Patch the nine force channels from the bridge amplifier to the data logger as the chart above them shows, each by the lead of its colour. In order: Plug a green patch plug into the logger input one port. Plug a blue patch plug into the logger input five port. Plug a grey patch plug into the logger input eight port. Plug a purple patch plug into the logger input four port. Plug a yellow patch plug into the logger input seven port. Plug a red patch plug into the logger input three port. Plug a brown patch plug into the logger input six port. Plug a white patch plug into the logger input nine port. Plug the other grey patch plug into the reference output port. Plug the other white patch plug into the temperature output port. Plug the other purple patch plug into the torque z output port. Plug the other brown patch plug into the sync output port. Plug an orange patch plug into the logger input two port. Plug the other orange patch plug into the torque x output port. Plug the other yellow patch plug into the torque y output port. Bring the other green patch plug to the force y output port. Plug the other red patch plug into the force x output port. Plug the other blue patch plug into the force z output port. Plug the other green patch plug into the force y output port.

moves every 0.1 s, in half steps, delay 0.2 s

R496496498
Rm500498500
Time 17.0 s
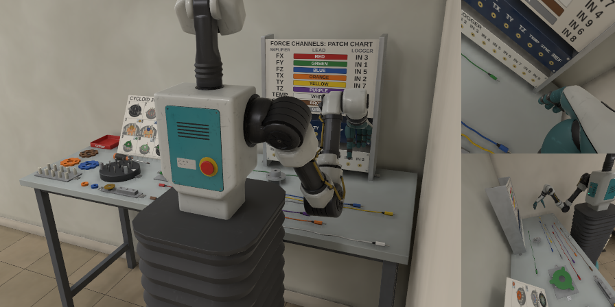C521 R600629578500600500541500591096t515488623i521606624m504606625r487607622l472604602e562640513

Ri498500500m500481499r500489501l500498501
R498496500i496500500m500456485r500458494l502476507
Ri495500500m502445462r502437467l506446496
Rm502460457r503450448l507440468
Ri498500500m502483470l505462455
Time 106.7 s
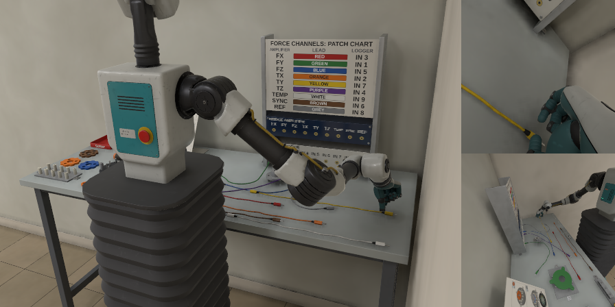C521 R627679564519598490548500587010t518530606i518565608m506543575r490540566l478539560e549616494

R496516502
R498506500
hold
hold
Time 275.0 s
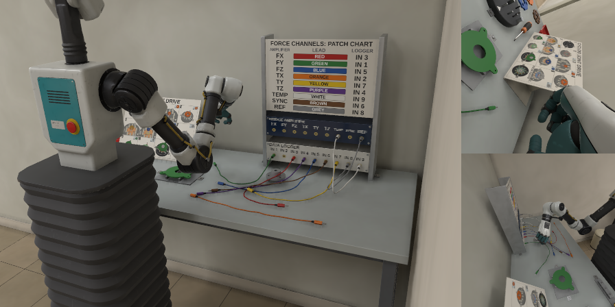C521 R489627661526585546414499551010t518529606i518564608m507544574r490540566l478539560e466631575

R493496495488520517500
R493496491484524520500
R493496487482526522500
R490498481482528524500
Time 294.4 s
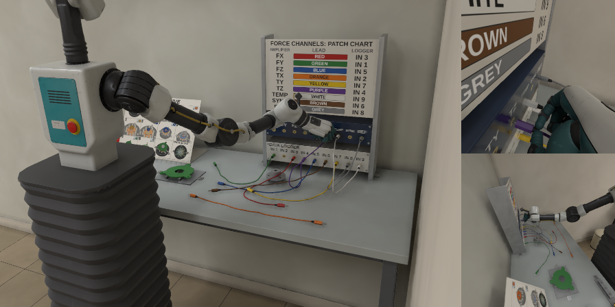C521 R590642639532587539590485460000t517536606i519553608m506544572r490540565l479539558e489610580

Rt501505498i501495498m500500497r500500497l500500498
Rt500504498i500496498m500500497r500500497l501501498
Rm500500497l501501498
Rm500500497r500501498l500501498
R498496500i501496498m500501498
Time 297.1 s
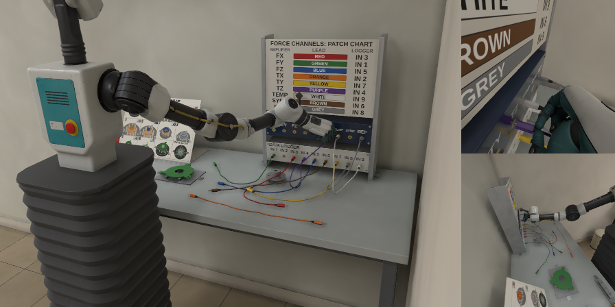C521 R591641640532587538590485459000t516537606i519553608m506545563r490543556l478542551e489606584

R497494516
R493494511
R495496516
R498494526
R498494526
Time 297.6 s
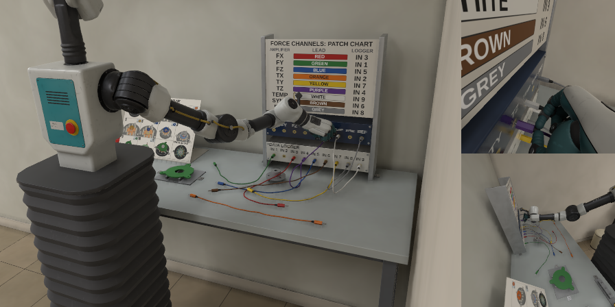C521 R591641640532587539590485459000t516537606i519553608m506545563r490543556l478542551e489607583

R496494522
hold
hold
R499496508
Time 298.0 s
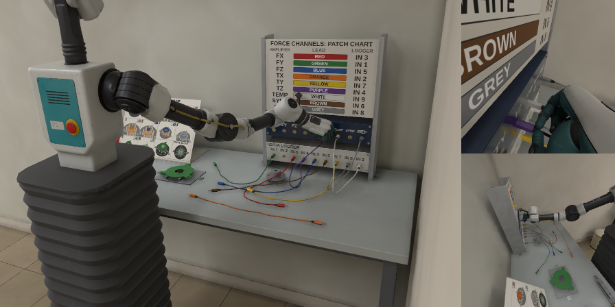C521 R591641641532587538590485459000t517537606i519553608m506545563r490543556l478542551e489606584

R498496498
R497496492
R495496490
hold
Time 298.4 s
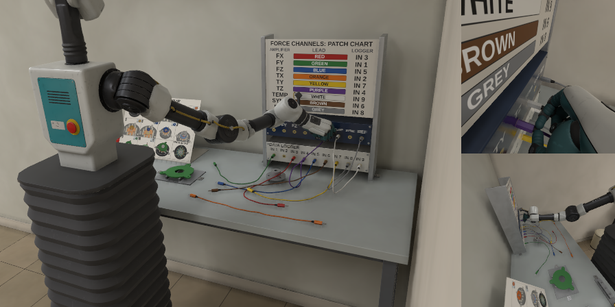C521 R591641641532586539590485460000t517537606i519553608m506545563r490543556l478542551e489607583

Rt501506497i501493496m500501499l500500499
Rt501505498i501494497
Rt501506497i502493496
Rt501507496i502492496
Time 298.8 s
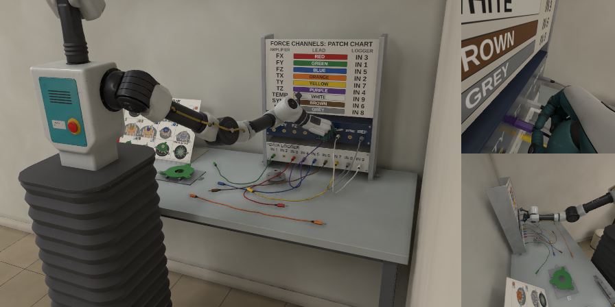C521 R591641640532586539590485460000t517537607i519553608m506545563r490543556l478542551e489609582

R498496496t500506496i501494496m500499501r500500501l500499501
R500496502t499500499i498500497m500499505r500499504l500500503
R500496504t499495500i497508498m500500507r500498508l501498504
Rt499493500i498512500m500499510r500499505l501498505
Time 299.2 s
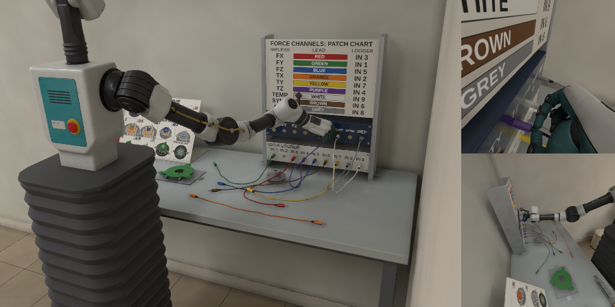C521 R591641640532587539590485460000t518536606i519553608m506545564r490542557l478542552e489608582

Rt500493501
Rt500496500r500500502
Rt500499500i500501500l500500502
Rr500500502
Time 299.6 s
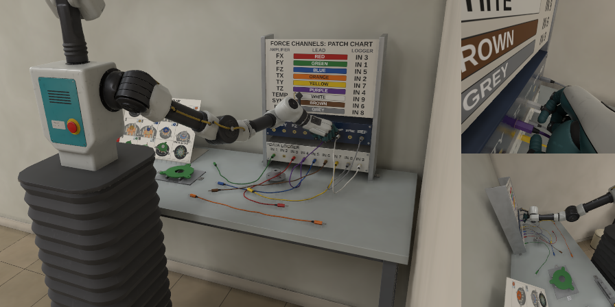C521 R591641640532587539590485460009t517530607i518564608m507544574r490541562l478540556e489608582

Rr500500502l500500502
hold
Rr500499501
Rl501500501
R496494498
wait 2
R493490495
R491484491
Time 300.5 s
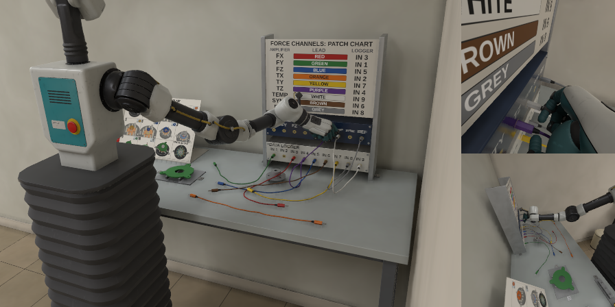C521 R591641641532587539590485460010t517529606i518565608m507544574r490540566l479539560e489608582

R489476487
R484472483
R474470480500496500500
R462470475498492500500
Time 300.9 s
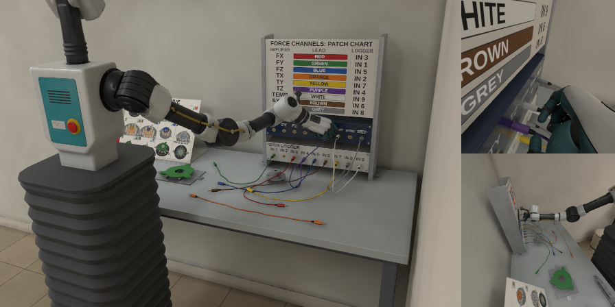C521 R590638639532587539590485460010t517529606i518565608m507544574r490540566l479539560e489610580

R447472473498484500500
R435474472496476500500
R425480475494468501500
R422484477492462501500
